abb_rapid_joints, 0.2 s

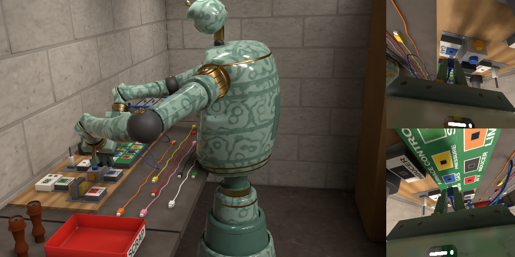R joints 69 20 -72 88 103 -77 -7, 487 40 86, 0 58 -82, -100 2 1, 15. L joints 71 69 -80 106 129 -71 -44, 430 252 84, 1 -57 -82, 100 -1 2, 15. Torso joints 364. Base. Camera -165 1532 641, 20 -93 -31, -98 -20 -4
T_ROB_R: MoveAbsJ [69.2,20.3,-72.4,88.2,103.1,-76.7,-7.3], vmax, fine, tool0;
T_ROB_R: g_MoveTo 14.7;
T_ROB_L: MoveAbsJ [71.3,68.5,-80.2,105.9,128.5,-71.0,-44.4], vmax, fine, tool0;
T_ROB_L: g_MoveTo 14.8;
Set_torso [364.2];
Set_base [0.0,0.0,0.0];

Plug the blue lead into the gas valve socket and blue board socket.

T_ROB_R: MoveAbsJ [68.4,20.1,-72.6,87.8,102.3,-76.1,-7.9], vmax, fine, tool0;
T_ROB_R: g_MoveTo 0.0;
T_ROB_L: MoveAbsJ [70.8,68.4,-80.3,105.7,127.9,-70.4,-44.8], vmax, fine, tool0;
T_ROB_L: g_MoveTo 0.0;
Set_base [0.1,0.0,0.0];
